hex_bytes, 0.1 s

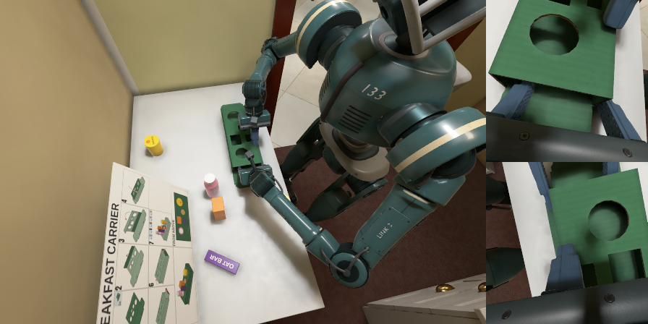R 55 723 513, 7 92 -39, -98 -1 -20, 0. L 41 773 425, -13 72 68, 98 0 19, 78. Base. Camera 791, 1 86 50, 100 -1 0

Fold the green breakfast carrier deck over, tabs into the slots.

7F4803816800800800FFF83481B7C18008008004F4800800800
